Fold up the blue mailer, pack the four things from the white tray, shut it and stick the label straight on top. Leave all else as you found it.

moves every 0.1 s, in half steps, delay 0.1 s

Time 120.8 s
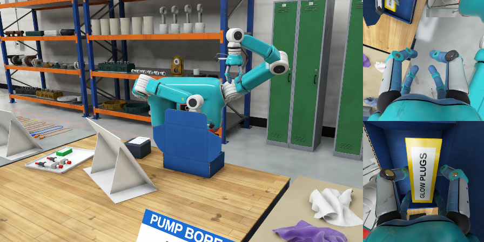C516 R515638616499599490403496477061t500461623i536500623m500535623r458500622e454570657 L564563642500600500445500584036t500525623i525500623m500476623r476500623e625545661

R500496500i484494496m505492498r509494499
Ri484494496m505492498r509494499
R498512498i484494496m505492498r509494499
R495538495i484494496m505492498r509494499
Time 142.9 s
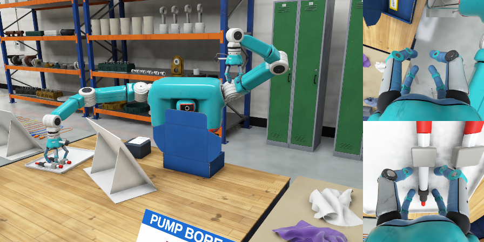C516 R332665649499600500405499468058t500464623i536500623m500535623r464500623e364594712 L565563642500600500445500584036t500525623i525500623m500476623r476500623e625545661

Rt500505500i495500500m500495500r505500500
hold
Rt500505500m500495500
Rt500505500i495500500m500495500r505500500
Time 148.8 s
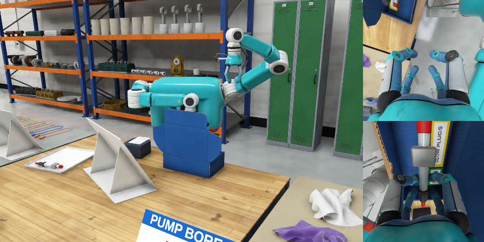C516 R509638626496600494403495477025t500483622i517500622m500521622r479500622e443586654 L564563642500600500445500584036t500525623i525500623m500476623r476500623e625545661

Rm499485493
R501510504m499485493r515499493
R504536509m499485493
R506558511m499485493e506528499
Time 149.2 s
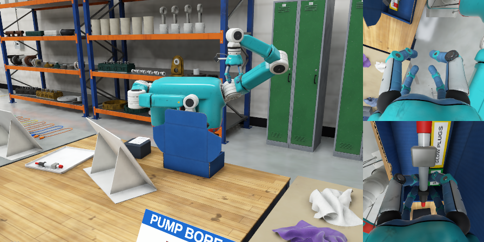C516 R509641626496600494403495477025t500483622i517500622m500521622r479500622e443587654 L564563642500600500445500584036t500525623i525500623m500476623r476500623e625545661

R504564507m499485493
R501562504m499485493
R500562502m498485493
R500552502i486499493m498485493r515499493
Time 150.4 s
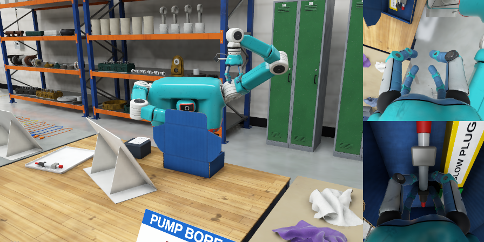C516 R510665627496600494403495477029t500481623i519500623m500523623r477500623e445600655 L564563642500600500445500584036t500525623i525500623m500476623r476500623e625545661

Rt500491500i509500500m500508500r492500500
Rt500489500i511500500m500509500r490500500
Rt500492501i508500501r494500501
Rt500497500m500504500r499500500
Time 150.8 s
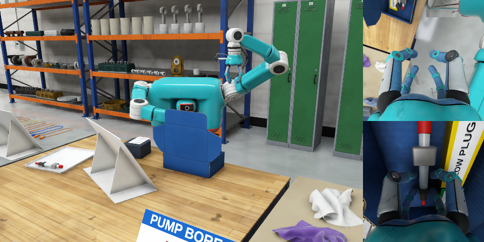C516 R510665627496600494403495477046t500471623i527500623m500530623r469500623e444600654 L564563642500600500445500584036t500525623i525500623m500476623r476500623e625545661

Ri503500500r502500500
Rr502500500
Ri503500500
hold
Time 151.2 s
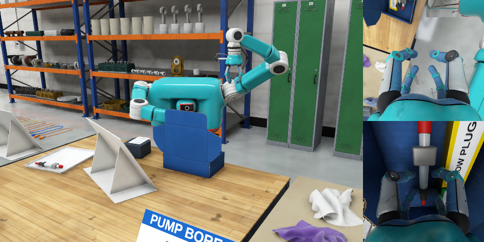C516 R510665627496600494403495477049t500470623i530500623m500532623r470500623e444600654 L564563642500600500445500584036t500525623i525500623m500476623r476500623e625545661

Rm500500501
hold
R500488500
R500470500
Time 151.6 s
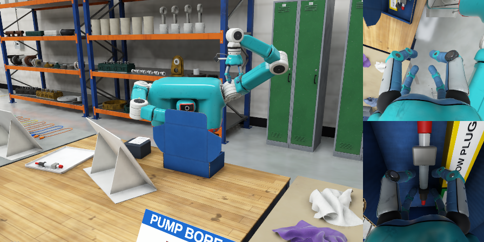C516 R510664627496600494403495477049t500470623i531500623m500533623r470500623e444600654 L564563642500600500445500584036t500525623i525500623m500476623r476500623e625545661

R500438500t500496500i504500500m500502499r496500500
R498400502500498502500i503500500e497440495
R482388514i502500500m500501500e477432497
R453402532500496502500e445446499
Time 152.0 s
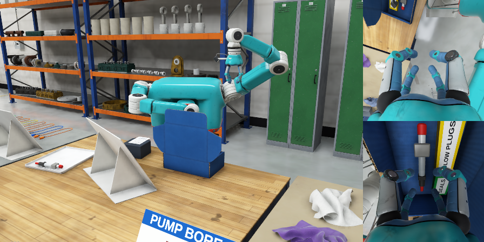C516 R509648628496600494403494476054t500467623i534500623m500534623r467500623e443593654 L564563642500600500445500584036t500525623i525500623m500476623r476500623e625545661

R424432548e413460506
R406464560500498502500
R397484566500496502500
R394494569500496502500
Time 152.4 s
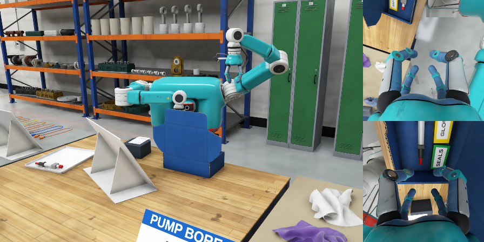C516 R492636638495600493404493474054t500466623i534500623m500534623r466500623e427583655 L564563642500600500445500584036t500525623i525500623m500476623r476500623e625545661

R390494563500496502500
R387496556
R385498546500498502500
R381498537500496502500
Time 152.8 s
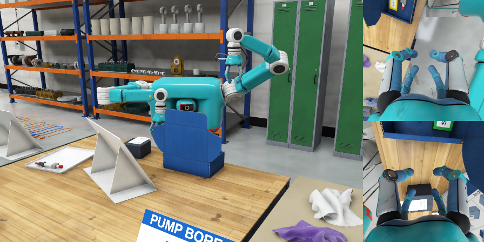C516 R467636651495600493404493472054t500466623i534500623m500534623r466500623e402583663 L564563642500600500445500584036t500525623i525500623m500476623r476500623e625545661

R380498531500496502500
R379498527500496502500
R379498527501496504500
R379498527e425476624
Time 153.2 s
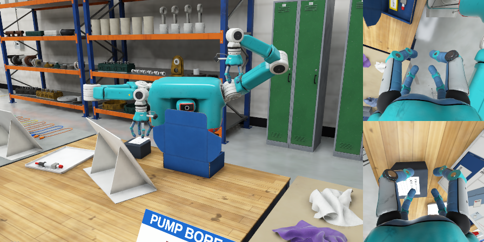C516 R441636658494600492405492469054t500466623i534500623m500534623r466500623e379582683 L564563642500600500445500584036t500525623i525500623m500476623r476500623e625545661

R379498527500498502500
R377498527498496502500
R376500523498496502500
R377500517501496504500
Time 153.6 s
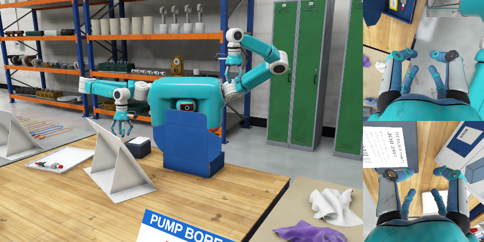C516 R414636664493599492406491466054t500466623i534500623m500534623r466500623e365576712 L564563642500600500445500584036t500525623i525500623m500476623r476500623e625545661

R378504504501496504500
R379510486498496502500
R381514469498496502500
R385516456
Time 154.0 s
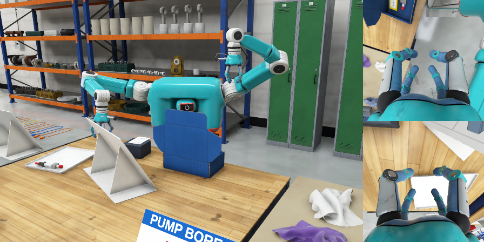C516 R387638663492599492407490464054t500466623i534500623m500534623r466500623e363572732 L564563642500600500445500584036t500525623i525500623m500476623r476500623e625545661

R390518449500496502500
R390520449501496504500
R390520449499496504500
R390520449498496502500e501524453
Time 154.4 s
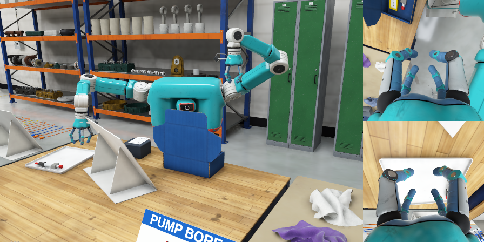C516 R362642652491599492408489462054t500466623i534500623m500534623r466500623e362576728 L564563642500600500445500584036t500525623i525500623m500476623r476500623e625545661

R390520449498496502500
R389518447499496504500
R400518451
R418514458498498502500
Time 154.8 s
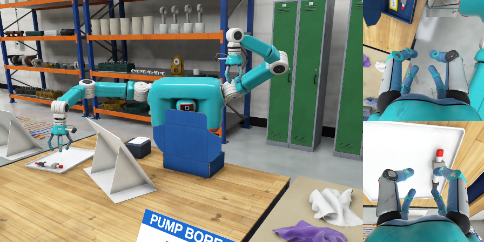C516 R338647641490599492409488459054t500466623i534500623m500534623r466500623e363582716 L564563642500600500445500584036t500525623i525500623m500476623r476500623e625545661

R429510463498498502500
R443506473500498502500
R472502485500498502500
R495498495
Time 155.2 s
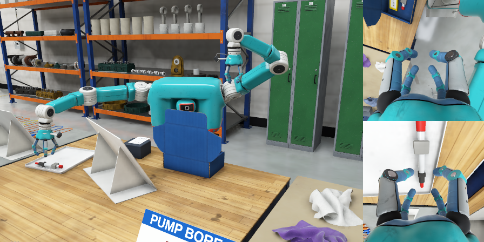C516 R324649634490599491410487458054t500466623i534500623m500534623r466500623e368590700 L564563642500600500445500584036t500525623i525500623m500476623r476500623e625545661

hold
hold
R500540502t500498500i502500500m500502500r498500500
R499576504
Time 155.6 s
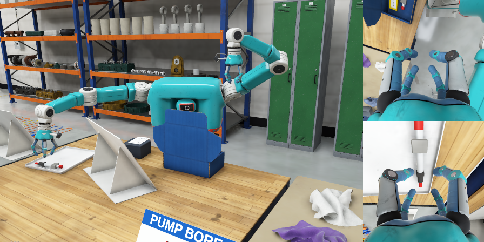C516 R323650634489599491410487458054t500466623i534500623m500534623r466500623e368591699 L564563642500600500445500584036t500525623i525500623m500476623r476500623e625545661

R498566502
R500536502
R502522500
R500520502
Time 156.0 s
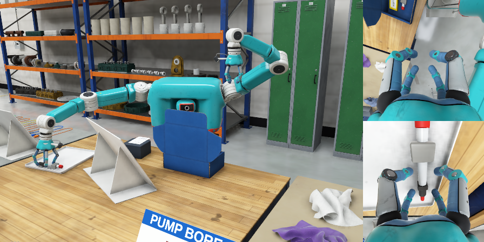C516 R323663634489599491410487458058t500464623i536500623m500535623r464500623e369597698 L564563642500600500445500584036t500525623i525500623m500476623r476500623e625545661

R500512502
Rt500503501i495500500m500495500r504500500
hold
Ri495500500m500495500r504500500
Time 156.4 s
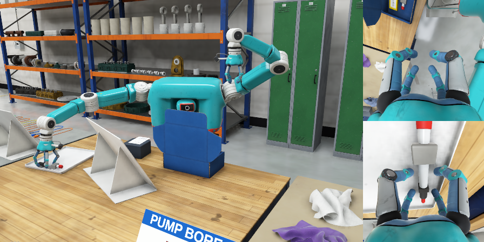C516 R324664634490599491410487458054t500466622i534500623m500534623r466500623e370599697 L565563642500600500445500584036t500525623i525500623m500476623r476500623e625545661

Rt500503501i495500500m500494500r504500500
Rt500503501i495500500m500495500r504500500
Rt500504501i495500500m500494500r504500500
Rt500504500i495500500m500494500r504500500
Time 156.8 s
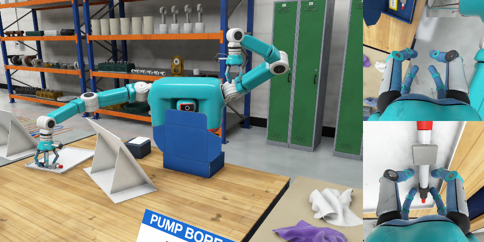C516 R324664634491599491410488458046t500468623i528500623m500528623r470500623e370599697 L565563642500600500445500584036t500525623i525500623m500476623r476500623e625545661

Rt500504500i495500500m500494500r504500500
Rt500504500i495500500m500494500r504500500
Ri495500500m500500499r504500500
Rt500503501i495500500r504500500
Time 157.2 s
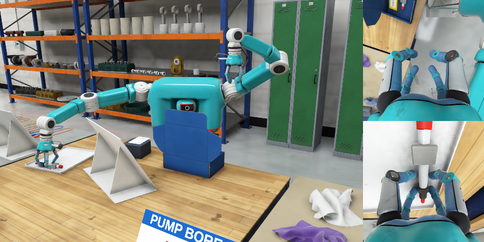C516 R324664634490599491410488458037t500472622i523500623m500522624r474500623e370599697 L565563642500600500445500584036t500525623i525500623m500476623r476500623e625545661

Rt500503501i495500500r499500500
Rt500503501i495500500r499500500
Rt500504501i500500499
Rt500503501i501500500
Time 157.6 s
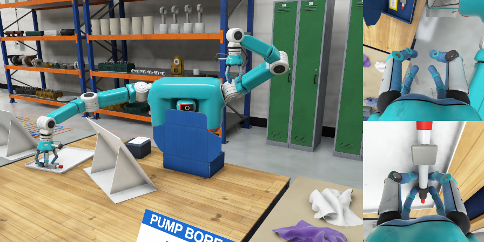C516 R324664634490599491410487458034t500476622i519500624m500524623r474500623e370599697 L565563642500600500445500584036t500525623i525500623m500476623r476500623e625545661

Rt500503501
Rt500504501
Rt500500501i499500500r501500500
Rt500502499i492500497m500494498r507500498
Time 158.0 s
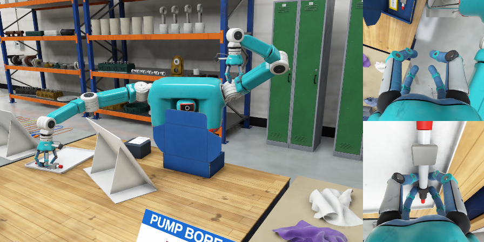C516 R324664634490599491410487458030t500481623i520500624m500524623r474500623e370599697 L565563642500600500445500584036t500525623i525500623m500476623r476500623e625545661

Rt500506496i485500493m500487495r513500495
Rt500510495i482500491m500484493r517500493
Rt500509496i484500492m500486494r515500494
Rt500508497i486500493
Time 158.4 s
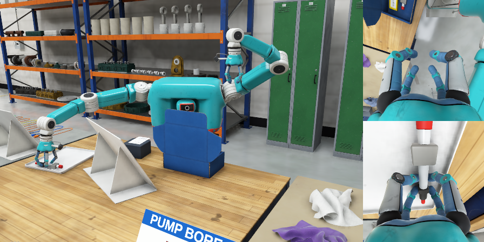C516 R324665634490599491410487458026t500482621i517500622m500521622r477500622e370599697 L565563642500600500445500584036t500525623i525500623m500476623r476500623e625545661

Ri486500493m500488495
hold
hold
R500456502500502500500
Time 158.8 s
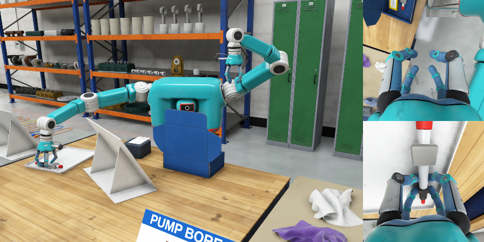C516 R324665634490599491410487458026t500482621i517500622m500521622r477500622e370599697 L565563642500600500445500584036t500525623i525500623m500476623r476500623e625545661

R509412504502502500500e486446521
R536408517502502498500
R566432531504502497500
R584456542504504497500i486499493r514499494
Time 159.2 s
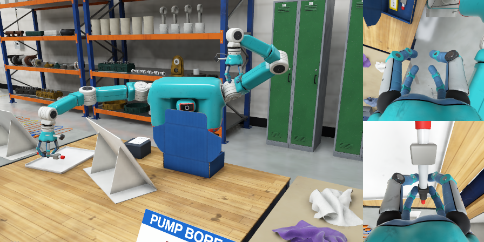C516 R329651637490599493410488459026t500482622i517500622m500521621r478500622e367590703 L565563642500600500445500584036t500525623i525500623m500476623r476500623e625545661

R597470545504504497500i486499493r514499494
R604476550503504495500i486499493r514499494
R606476550503502495500i486499493r514499494
R604478550505502495500
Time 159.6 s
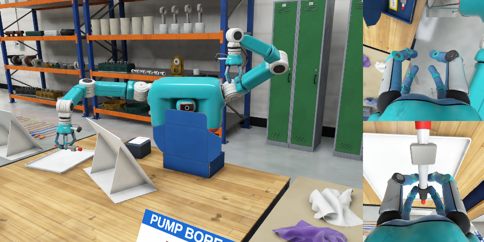C516 R350645647491600496408491461026t500482622i517500622m500521621r478500622e363581718 L564563642500600500445500584036t500525623i525500623m500476623r476500623e625545661

R604480550505504495500t500509496i486499493r514499494
R606478550505504497500i486499493r514499494
R607478552505504497500i486498493r514498494
R606478548503504495500i486498493r514498494
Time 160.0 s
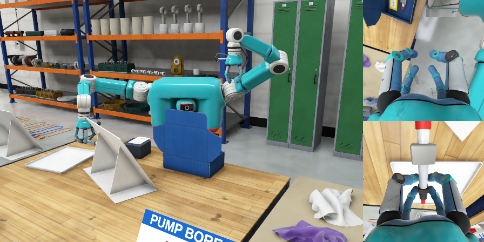C516 R373641657493600500407493463026t500482622i517500622m500521621r478500622e362576727 L564563642500600500445500584036t500525623i525500623m500476623r476500623e625545661

R605478546503504495500i486498493r514498494
R608478539505502495500i486498493r514498494e504488489
R610476530505502495500i486498493r514498494
R614476519505504497500i486498493r514498494
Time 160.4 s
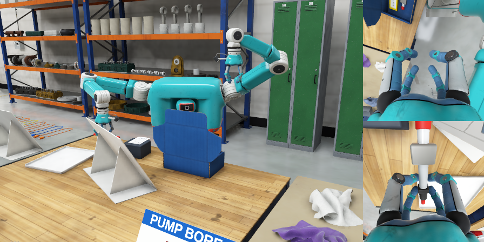C516 R396638667495600503406497465026t500482622i517500622m500521621r478500622e363573728 L564563642500600500445500584036t500525623i525500623m500476623r476500623e625545661

R614478509505504497500i486498493r514498494
R614480497505502495500i486498493r514498494
R614484487505504495500i486498493r514498494
R614492477504504497500i487498494r514497494
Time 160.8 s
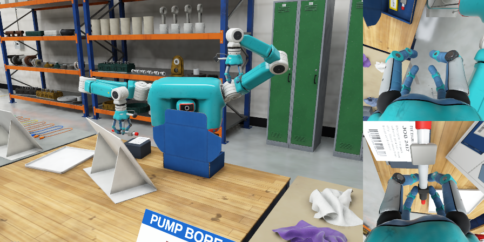C516 R421634668497600507406500467026t500482622i517500622m500521621r478500622e365576712 L564563642500600500445500584036t500525623i525500623m500476623r476500623e625545661

R612498467504504497500i487497494r514497494
R609500463505504497500i487497494r514497494
R608500461505502497500i486497493r514497494e575510397
R608502461504502497500t500509495i486497493r514497494
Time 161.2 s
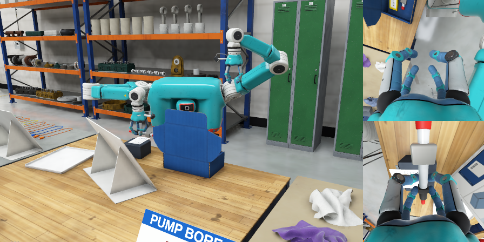C516 R445634660499599511405502470026t500482622i517500623m500521621r478500622e377581685 L564563642500600500445500584036t500525623i525500623m500476623r476500623e625545661

R608502461504504497500i486497493r514497494
R608502459503504495500i486497493m500489496r514497494
R608502459503502495500i486497493r514497494
R608502461504502497500i486497493r514497494
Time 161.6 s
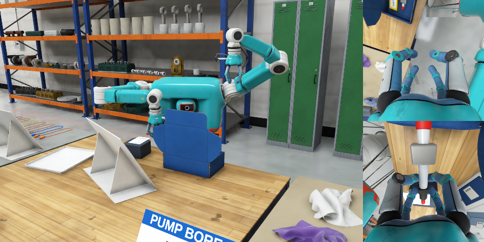C516 R469636651500599514404505472026t500482622i517500622m500521622r478500622e397583666 L564563642500600500445500584036t500525623i525500623m500476623r476500623e625545661

R608500461504504497500i486497493r514497494
R607500462504504497500i486497493r514497494
R606502460504502497500i486497494r514497494
R608502459502502498500i486497494r514497494
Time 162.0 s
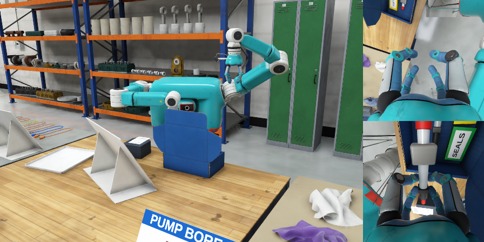C516 R493637642502598518403507475026t500482622i517500623m500521622r478500622e420585656 L564563642500600500445500584036t500525623i525500623m500476623r476500623e625545661

R608502459502504498500i486497493r514497494
R578500472502502498500i486497493r514497494
R533498489i486497493r514497494
Ri486497493r514497494
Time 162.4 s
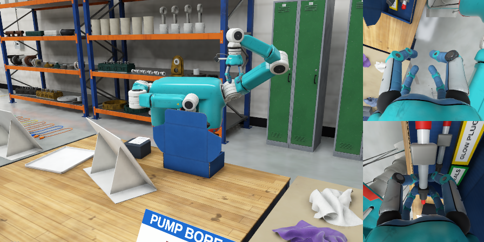C516 R512638635503598521403508477026t500482622i517500623m500521622r478500622e444587654 L565563642500600500445500584036t500525623i525500623m500476623r476500623e625545661

Ri486497493r514497494
Ri486497493r514497494
R500512500i486497493r514496494
R498538498i486496493r514496494
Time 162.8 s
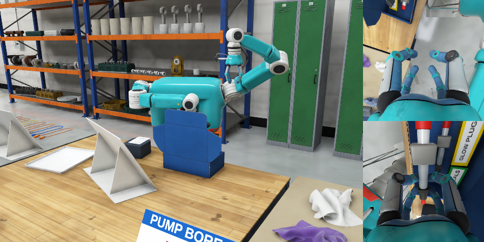C516 R512638635503598520403508476026t500482622i517500623m500521622r478500622e444587654 L564563642500600500445500584036t500525623i525500623m500476623r476500623e625545661

R498554498500500498500t500510495i486496493r514496494
R500558500i486496493r514496494e500530500
R501558504i486496493r514496494e500530502
R503556505i486496493r514496494e503534504
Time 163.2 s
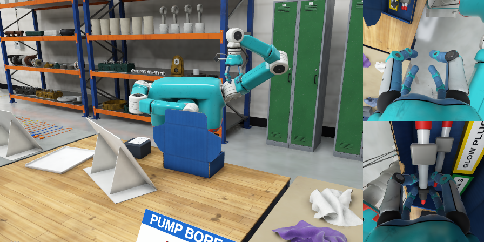C516 R512651634504598520403509476026t500482622i517500623m500521622r478500622e444593654 L564563642500600500445500584036t500525623i525500623m500476623r476500623e625545661

R503548505i486496493m500489496r514496494e505528503
R503534504i486496493r514496494
R500522502i486496493r514496494
R501518504i487497493m500490496r513497494
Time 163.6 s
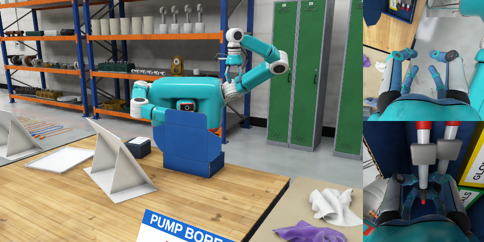C516 R512661635504598520403509476026t500482622i517500623m500521622r478500622e445599654 L564563642500600500445500584036t500525623i525500623m500476623r476500623e625545661

R500516502t500505498i494498497m500495498r507498497
Rt500499500i501500500m500501500r499500500
Rt500498500i502500500m500502500r498500500
Rt500498499i502500500m500503500r497500500
